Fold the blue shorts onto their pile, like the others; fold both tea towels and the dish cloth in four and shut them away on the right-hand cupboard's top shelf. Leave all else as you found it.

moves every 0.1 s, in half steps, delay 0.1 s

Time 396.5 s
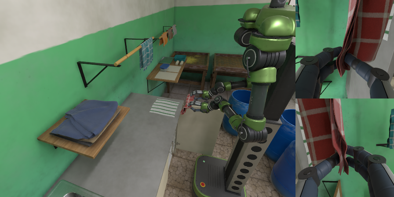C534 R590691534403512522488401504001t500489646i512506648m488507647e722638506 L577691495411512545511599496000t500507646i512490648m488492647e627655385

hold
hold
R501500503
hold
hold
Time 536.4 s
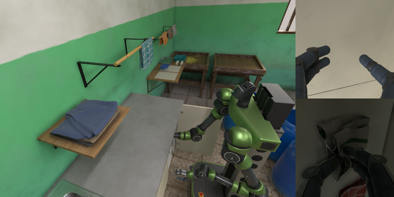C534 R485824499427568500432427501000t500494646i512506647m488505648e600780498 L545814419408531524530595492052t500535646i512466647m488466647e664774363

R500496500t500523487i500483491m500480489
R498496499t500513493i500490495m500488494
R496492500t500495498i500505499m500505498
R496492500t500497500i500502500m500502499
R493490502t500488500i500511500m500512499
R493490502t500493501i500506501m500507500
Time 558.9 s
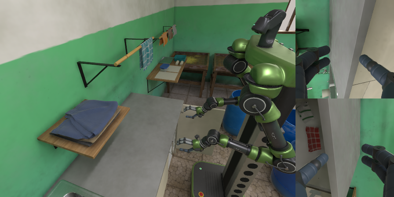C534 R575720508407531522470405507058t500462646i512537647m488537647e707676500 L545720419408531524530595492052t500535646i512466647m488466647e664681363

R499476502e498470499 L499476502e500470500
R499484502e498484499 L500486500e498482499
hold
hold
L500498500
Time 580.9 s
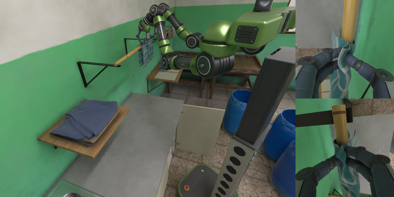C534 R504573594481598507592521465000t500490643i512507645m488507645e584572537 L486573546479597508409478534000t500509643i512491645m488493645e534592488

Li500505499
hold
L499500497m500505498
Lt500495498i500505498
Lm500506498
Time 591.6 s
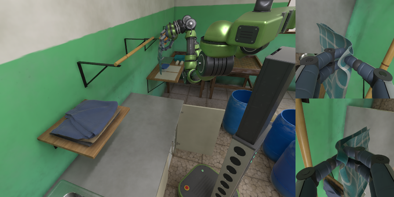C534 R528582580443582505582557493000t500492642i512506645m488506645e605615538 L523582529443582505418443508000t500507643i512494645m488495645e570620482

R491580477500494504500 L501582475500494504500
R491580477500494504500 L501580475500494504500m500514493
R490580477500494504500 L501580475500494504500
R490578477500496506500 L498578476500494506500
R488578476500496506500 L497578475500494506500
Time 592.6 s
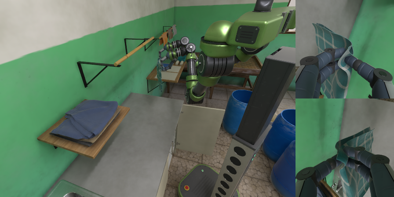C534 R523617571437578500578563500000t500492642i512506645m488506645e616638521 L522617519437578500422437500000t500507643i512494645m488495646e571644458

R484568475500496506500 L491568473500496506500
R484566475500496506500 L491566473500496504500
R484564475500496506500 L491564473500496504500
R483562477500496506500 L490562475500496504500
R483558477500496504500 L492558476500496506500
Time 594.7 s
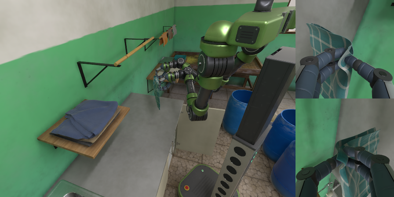C534 R513652559429571495570571505000t500492642i512506645m488506645e625649505 L517652507430571494429429494000t500507643i512494645m488495646e570656430

B497495518
B496492528
B495490537
B494488546
B493485553
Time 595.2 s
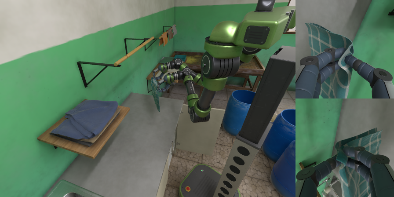C534 R506652551430571489570571511000t500492642i512506645m488506645e621649506 L514652499430571489430429489000t500507643i512494645m488495646e573656427

B492483560
B491482566
B491481571
B491479575
B491478579
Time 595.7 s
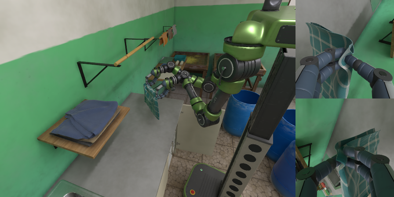C534 R490652523434571473565571527000t500492642i512506645m488506645e613649506 L510652474435571473435429473000t500507643i512494645m488495645e584656418

B490478581
B490478582
B490477582
B490477581
B490479578
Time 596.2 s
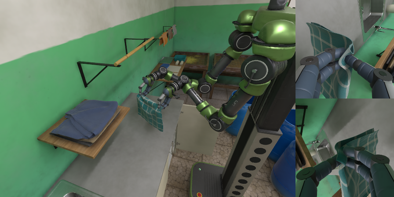C534 R479652482446571455554571545000t500492642i512506645m488506645e601649503 L512652442446571455446429455000t500507643i512494645m488495645e600656410

B491480575
B491481571
B492482565
B493484558
R503498499 B493486552
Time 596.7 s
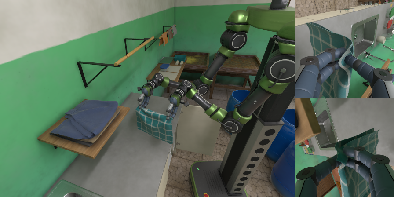C534 R480652444460571442540571558000t500492642i512506645m488506645e592649497 L523652414460571442460429442000t500507643i512494645m488495645e616656407

B494488544
B495490535
B497493526
B498496518
B499498508
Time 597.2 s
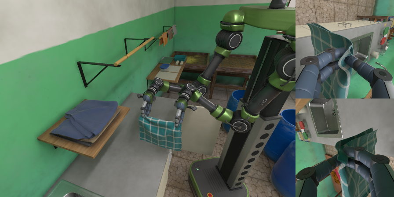C534 R486651424469571436531571564000t500492642i512506645m488506645e588649493 L533652401469571436470429436000t500507643i512494645m488495645e625656408

hold
hold
hold
hold
hold
R503508499e496508499 L503508499e497510501
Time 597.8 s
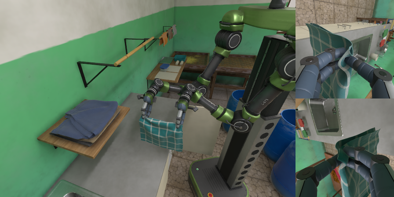C534 R486652422470571436530571564000t500492642i512506645m488506645e588649492 L533652400470571436470429436000t500507643i512494645m488495645e626656408

R503524499e496524499 L503526499e497526501
R503544499e498542499 L503544499e498542499
R502558501e500550500 L502558501e500550500
R502562501e500552500 L502562501e501552498
R502556501e500550500 L502558501e500552500
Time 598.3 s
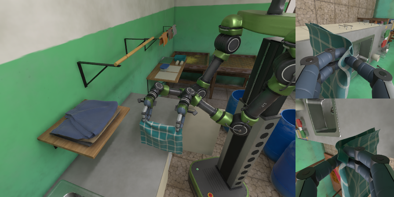C534 R486660422470571436530571564000t500492642i512506645m488506645e588655493 L533660400470571436470429436000t500507643i512494645m488495645e626662408

R503550499e498550499 L503550499e498550499
R503548499e496550499 L503548499e497550501
R503544499e496550499 L503544499e497550501
R502534501e494548498 L503536499e495548502
hold
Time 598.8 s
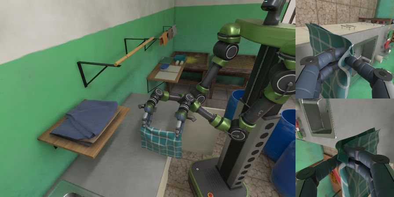C534 R486671422470571436530571564000t500492642i512506645m488506645e588667493 L533671399470571436470429436000t500507643i512494645m488495645e627673408

hold
hold
R504500500
L504500501
hold
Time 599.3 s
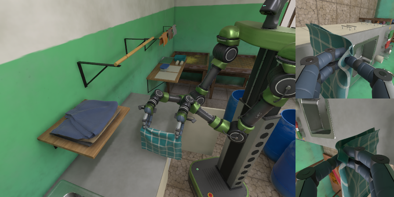C534 R486673422470571436530571564000t500492642i512506645m488506645e587671493 L533673399470571436470429436000t500507643i512494645m488495645e626677408

hold
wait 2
R496500494499500502500 L498502495
R489504489 L491504490
R482508485497500503500 L485506488501500503500
R480510484 L482508487
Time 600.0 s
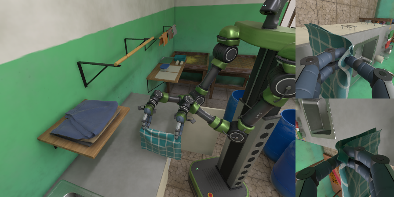C534 R485673421470570436529571564000t500492642i512506645m488506645e587670492 L532674399470571436470429436000t500507643i512494645m488495645e626677408

R479508483497500503500 L482510487
R477508483497498503500 L482510487501498503500
R477508483496498505500 L482510487
R475510482 L480510484
R473510481496500505500 L479510483
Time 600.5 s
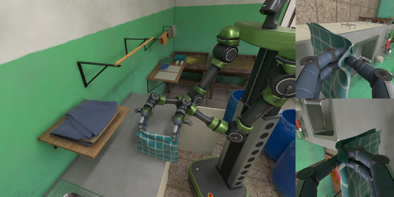C534 R479676417469568433527574562000t500492642i512506645m488506645e583668491 L528676396470571436472429435000t500507643i512494645m488495645e624677408

R474512479496500505500 L478510485501500503500
R471512480496500505500 L476510484
R471512480496500505500 L474510484500500504500
R468512482496500505500 L474512484
R468512482496500505500 L473512486501500503500
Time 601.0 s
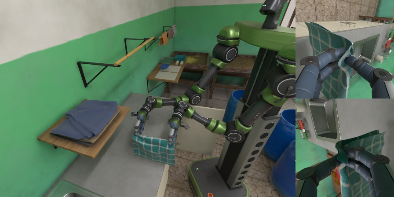C534 R472678412467565431524576560000t500492642i512506645m488506645e578664488 L522678392469571436473429434000t500507643i512494645m488495645e621676408

R466512483496500505500 L471514487501500503500
R466514483498500506500 L470514489
R465514485498502506500 L469516491502500505500
R466518487 L469518491
R470524495 L475524497
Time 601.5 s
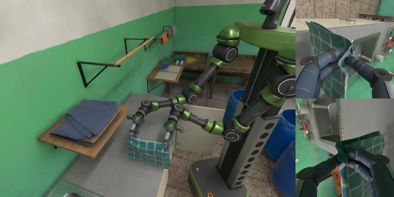C534 R465682409465562430522578558000t500492642i512506645m488506645e571659486 L515682390468571437475429434000t500507643i512494645m488495646e617675408

R478532502502500501500 L483530504501500503500
R491536514504498500500 L494536515504500501500
R503536520505498498500 L505538521
R511534528506498496500 L511536528504502500500
R514534531508498495500 L515536529504502500500
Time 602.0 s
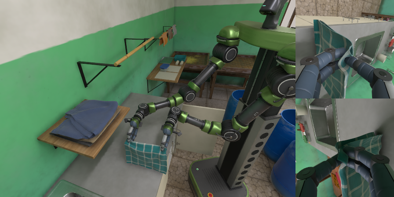C534 R460689410465563431522577559000t500492642i512506645m488506645e566654485 L511688391467571438476430433000t500507643i512494645m488495646e615674408

R513534533508496495500 L516534532507500498500
R513532533508496495500 L515534534507500498500
R515532534507496494500 L515532534
R515530534507498494500 L515532534505500498500
R515530534507498494500 L515530534507502498500
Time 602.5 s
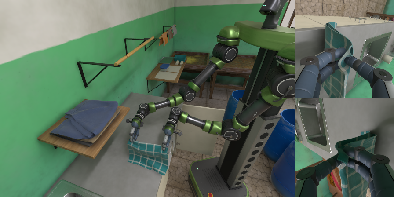C534 R463697417470569434523573565000t500492642i512506645m488506645e566655488 L514697399467574441475433430000t500507643i512494645m488495646e617674410

R514528535508498495500 L514530535
R516528536508496495500 L517530534507500498500
R516530536508496495500 L517530534507500498500
R514530535507496494500 L515528534507500498500
R514530535507498494500 L515530534
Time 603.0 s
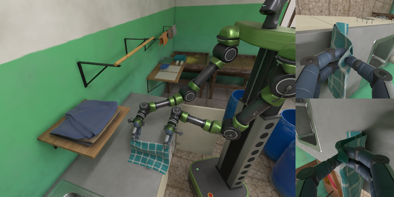C534 R466704425474573437525568569000t500492642i512506645m488506645e568657491 L517704407468577445474437427000t500507643i512494645m488495646e618674411

R512528535507498494500 L514530535505500498500
R515528534507496494500 L514528535507500498500
R515526534507496494500 L515528534
R515526534507498494500 L516528532504500500500
R515526534507498494500 L516528532505500498500
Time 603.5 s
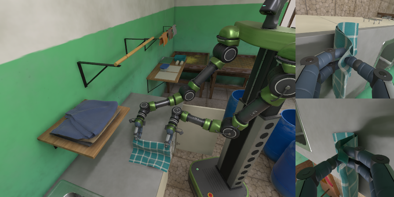C534 R469711433479577440526563573000t500492642i512506645m488506645e568658494 L520711415468579448473440425000t500507643i512494645m488495646e618674414

R514526531504498495500 L516526532
R514524531504496495500 L516526532505500498500
R514524531504496495500 L514526531504500500500
R514522531507498494500 L514524531504500500500
R514522531506498496500 L512524530504500500500
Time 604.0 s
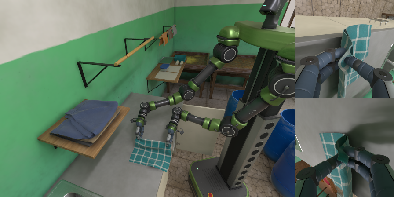C534 R471717440484580442527560575000t500492642i512506645m488506645e568658496 L523717422469581451472443423000t500507643i512494645m488495646e618673416

R512522530504498495500 L513522528505500498500
R513522528504498495500 L513522528
R513520527504498495500 L513520527504500500500
R513518527504498495500 L513520527504500500500
R513516528504498495500 L513518527
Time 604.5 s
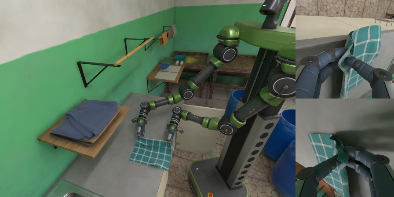C534 R474723447488583445528556578000t500492642i512506645m488506645e568658499 L525722428470583453472445421000t500507643i512494645m488495646e617672419

R512514526 L513516527503500499500
R512512526503498497500 L512514526
R512512524 L512512524503500499500
R510510523503498497500 L510510523
R511508521 L511508521
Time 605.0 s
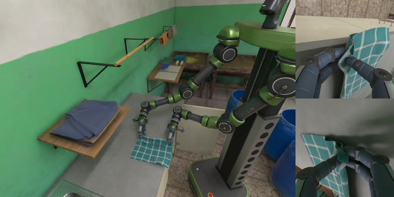C534 R476726453490584446529554579000t500492642i512506645m488506645e567658501 L527726434471584454471447420000t500507643i512494645m488495646e616671421

R508504514 L508504514
R506500507
R504498501
hold
hold
hold
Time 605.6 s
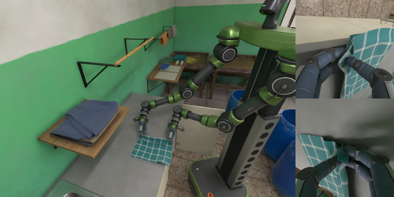C534 R477727455492584447529553580000t500492642i512506645m488506645e568659502 L528727437471584455471447420000t500507643i512494645m488495646e615671423

hold
R501496498
L501500496
hold
hold
L503498499
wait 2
R506498502498500499500 L506500502
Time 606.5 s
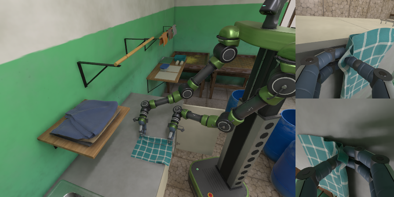C534 R476727455492584447529553580000t500492642i512506645m488506645e567658502 L528727437471584455471447420000t500507643i512494645m488495646e615671423

R506498507497500501500 L507500505497500501500
R509500510497500501500 L509500510
R510500512497500503500 L510500512495500502500
R511500515496500500500 L511500515495500502500
R511500515496500500500 L512502513495500502500
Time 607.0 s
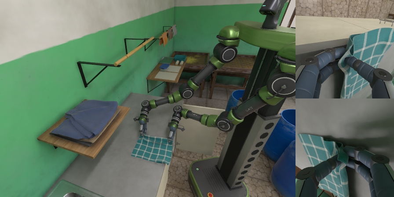C534 R478728457491583445528555579000t500492642i512506645m488506645e568659503 L529727439470583453472445421000t500507643i512494645m488495646e615670424

R510498514496500500500 L510502512495500502500
R510500512 L510500514
R508498512498498499500 L508500512495500502500
R508500512498498499500 L508500512
hold
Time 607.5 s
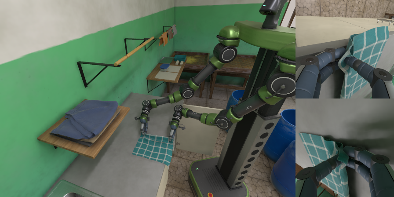C534 R479728460491582443528557577000t500492642i512506645m488506645e570660505 L530728442469581450472442423000t500507643i512494645m488495646e615669427

hold
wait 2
R501494496t500512495i500490496m500489495 L501496496t500487494i500510495m500512494
R502494494t500504499i500498499m500497498 L502496494t500495498i500503498m500503497
R501492492t500494502i500507501m500507501 L501494492t500506502i500493501m500493500
R500492489t500491503i500509502m500509502 L500492489t500508503i500492502m500491501
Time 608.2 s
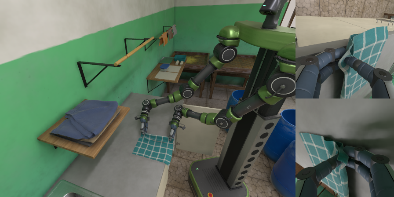C534 R479728461492581443528557577000t500493642i512506645m488506645e570660505 L531728442469580449473441424000t500507643i512494645m488495646e614669428

R500490489t500485503i500515501m500515501 L498490489t500516503i500485502m500485502
R500490489t500492502i500508501m500508501 L498490489t500508501i500492501m500492501
R500490489t500490500i500510500m500510500 L498490489t500511500i500489500m500489500
R500492489t500494500 L500492489t500506500i500494500
L501494492m500495500
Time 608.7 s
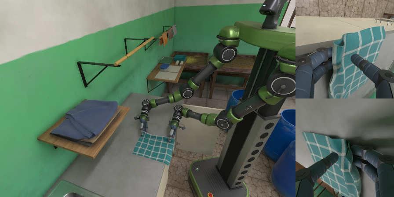C534 R479726459492582443528557577022t500480646i512519646m488519647e569660505 L530726440469580449473441424022t500520645i512481646m488481646e615669426

R501494496 L503496497
R505496508 L506498507500504500500
R510496519 L509498516500508500500
R513496528 L513498522500514500500
R516496532 L516496525500520500500
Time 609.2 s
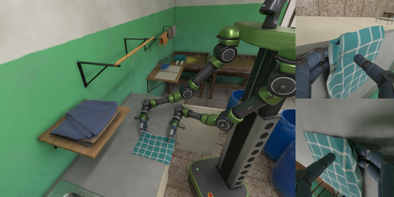C534 R479726459492582443528557577032t500475645i512524646m488524647e570660505 L530726440468580450472441424031t500525645i512477647m488477646e616670426

R518492532500502500500 L520494527500524500500
R517488534500504500500 L520488527500528500500
R518480537500506500500 L521482523500530500500
R517472539500508500500 L522472521500532500500
R517464539500512500500 L522464515501534503500
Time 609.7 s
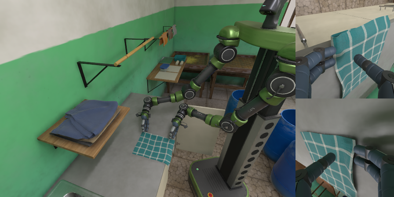C534 R482724467491581443529557577032t500475645i512524646m488524647e575664508 L534724447460580456458441431031t500525645i512477647m488477646e623673422

R516460536500514500500 L522460510501532503500
R513470522500512500500 L516470504499522502500
R509482510 L509484499500512500500
R504494501
hold
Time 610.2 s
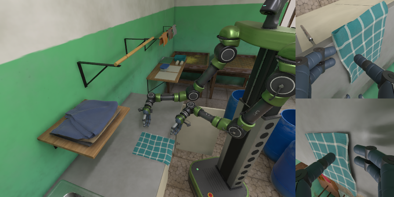C534 R484718474486581444536557574032t500475645i512524646m488524647e584669509 L537718450451580465445441441031t500525645i512477647m488477646e631677415

hold
L503498499
hold
hold
L504498500
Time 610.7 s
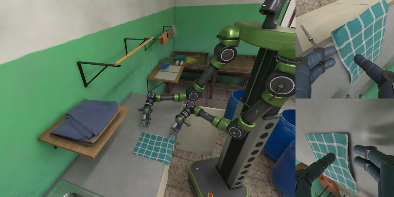C534 R484718474486581444536557574032t500475645i512524646m488524647e584669509 L537718450451580466445441441031t500525645i512477647m488477646e632677415

hold
L503498499
hold
hold
R514496503509494499500 L506496485509498493500
R527494508520486497500 L506496472518494487500
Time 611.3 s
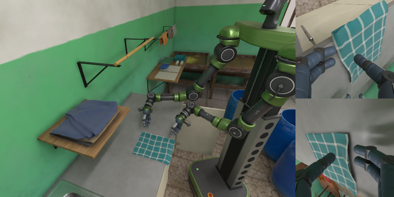C534 R484718474486582444536557574032t500475645i512524646m488524647e584669509 L537717450451581466445442441031t500525645i512477647m488477646e632677415

R534494511527482495500 L506494462526492482500
R539492510531480497500 L507494460529490481500
R539492510530480499500 L507494458529490481500
R541494511530478499500 L507496458531490482500
R543494510530478499500 L506496457532488484500
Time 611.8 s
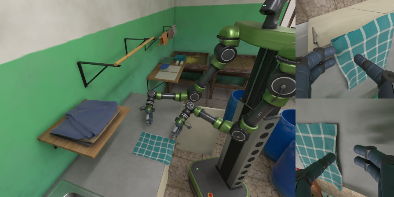C534 R492717477494592460526540588032t500475645i512524646m488524647e585670508 L538717442465591480442462428031t500525645i512477647m488477646e633679410

R545494506532478499500 L506496455534488485500
R545492504533478502500 L507498453533486487500
R548494503533478502500 L505498453533486487500
R553494501533476504500 L505498453534484489500
R556494498533476504500 L504498450534484489500
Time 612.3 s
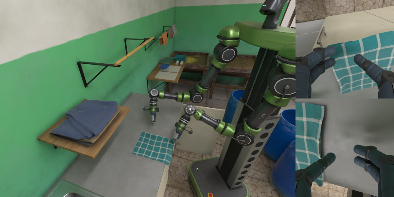C534 R501716479498599483510517598032t500475645i512524646m488524647e590672505 L539717433476597501447488416032t500525645i512477647m488477646e635679404

R560496495532476506500 L503498448536482490500
R560496493534476506500 L503500448535482492500
R564496490534476506500 L503502446534480494500
R566496489533474508500 L502504445536480495500i500499500m500499500
R568498485533474508500 L500504444536480495500
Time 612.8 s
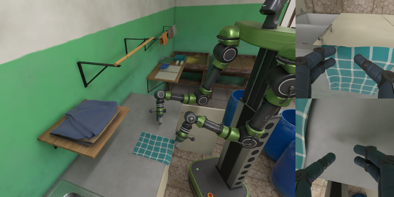C534 R514715479494600508491492599032t500475645i512524646m488524647e599676502 L540717422481595524459515410032t500525645i512477647m488476646e638680400

R568500483532474510500t500498500i500502500m500503500 L500504444536478496500t500502500i500497500m500497500
R568500479532474512500 L501506447535478498500
R568502474532474512500t500496500i500504500m500504500 L500506449535476498500t500504500i500496500m500496500
R566502472531474514500 L502508449535476498500
R566504467531474514500t500496500i500504500m500504500 L501510451534476500500t500504500i500496500m500496500
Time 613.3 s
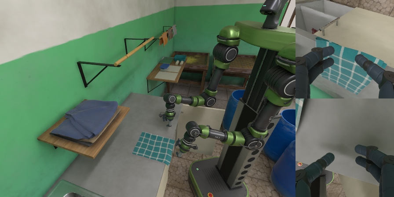C534 R528715475482594529474466591037t500472645i512526646m488527647e612679500 L539718411477586546475541412038t500528646i512473647m488473646e641680397

R563506464528474515500t500497500i500503500 L502512456533476502500t500503500
R562508461528474515500t500496500i500504500m500504500 L501512458533474502500t500504500i500496500m500496500
R557510457528474517500m500503500 L500512461533474502500
R555512457528472517500t500496500i500504500m500504500 L501512464533474502500t500504500i500496500m500496500
R550514453527472519500i500504500 L501514468533474504500
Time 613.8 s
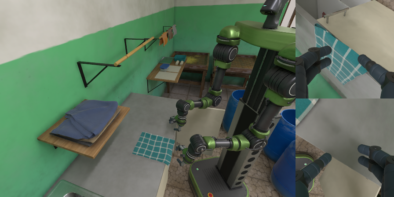C534 R540717468465583543464446576046t500468645i512531646m488531647e624681502 L539720402467573560489561421047t500532646i512469647m488469647e644681396

R546514451526472521500t500496500i500504500m500504500 L502514471530472505500t500504500i500496500m500496500
R542516452524472520500i500504500m500504500 L503516475530472505500t500504500
R537516452524472520500t500496500i500504500m500504500 L501514479530472505500t500504500i500496500m500496500
R533518453524474520500t500496500i500504500m500504500 L500516483530472505500t500504500i500496500m500496500
R529520453522474521500t500496500i500504500m500504500 L499516487530472505500t500504500i500496500m500496500
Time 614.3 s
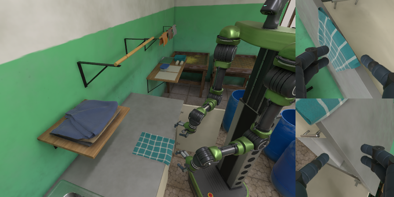C534 R549720456442565549460425552057t500463645i512537646m488536647e628681505 L538724396451554568503579439057t500538645i512464647m488464646e647681396

R523520457521474523500t500496500 L498516489529472507500i500496500m500496500
R517522460521472523500t500496500i500504500m500504500 L497516492528472506500t500504500i500496500m500496500
R510522463519472522500 L497516497528470506500i500496500m500496500
R505522465519472522500t500497500i500504500m500504500 L497516501527470508500t500504500i500496500m500496500
R499522468517474522500t500497500i500504500m500504500 L496516505525472507500t500503500i500496500
